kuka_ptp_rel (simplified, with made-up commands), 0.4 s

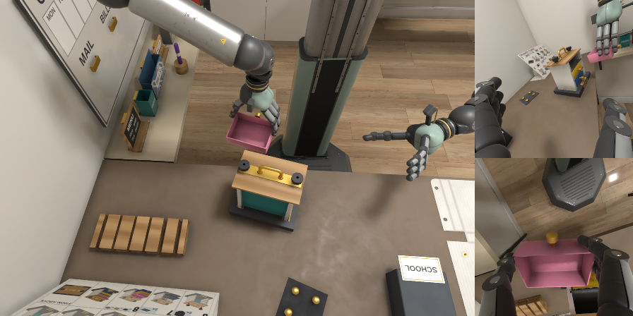R joints 65 68 -121 138 -54 -46 78, 203 -283 934, 1 -2 -100, 36 93 -1, 122, tips 0 -73 146, 23 46 148, 0 67 146, -23 67 146. L joints 20 57 -90 103 19 28 97, 350 58 973, 36 -93 -12, -85 -27 -44, 126, tips 0 88 138, 23 -86 139, 0 -86 139, -23 -86 140. Torso joints 931. Base. Camera 764 -311 1661, -51 -3 -86, 0 100 -3

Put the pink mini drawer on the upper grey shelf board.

R: PTP_REL {A1 4.18, A2 -17.81, A3 3.82, A4 -0.83, A5 -14.40, A6 5.15, A7 24.73}
R: GRIP(107.3)
R: SET_thumb({thumb_x 0.0, thumb_y -1.3, thumb_z -1.1})
R: SET_middle({middle_x 0.0, middle_y -1.2, middle_z 0.0})
L: PTP_REL {A1 -0.10, A2 0.02, A3 -0.08, A4 0.13, A5 0.10, A6 -0.08, A7 -0.22}
